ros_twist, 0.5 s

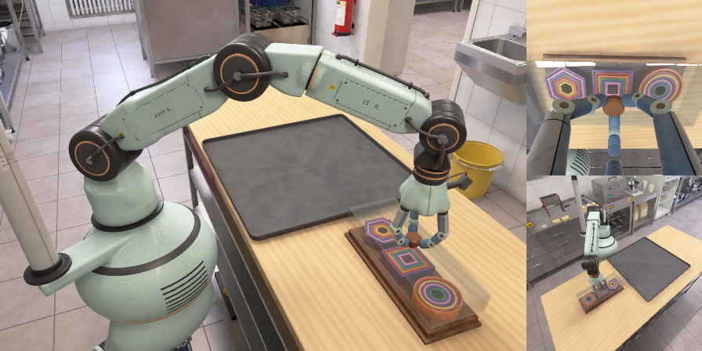R -595 -330 109, 1 0 -100, -56 83 0, 25, tips 0 -21 145, 17 10 145, -18 10 145. Base. Camera -838 340 705, 58 -59 -56, -72 -70 -1

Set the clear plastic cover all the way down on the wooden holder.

twist: {linear: {x: 0.000, y: 0.000, z: -0.028}, angular: {x: 0.00, y: 0.00, z: 0.00}}
gripper: {position: 0.010}
thumb: {thumb_x: 0.000, thumb_y: 0.000, thumb_z: 0.000}
index: {index_x: 0.000, index_y: 0.000, index_z: 0.000}
middle: {middle_x: 0.000, middle_y: -0.002, middle_z: -0.001}
cmd_vel: {linear: {x: 0.000, y: 0.000}, angular: {z: 0.000}}
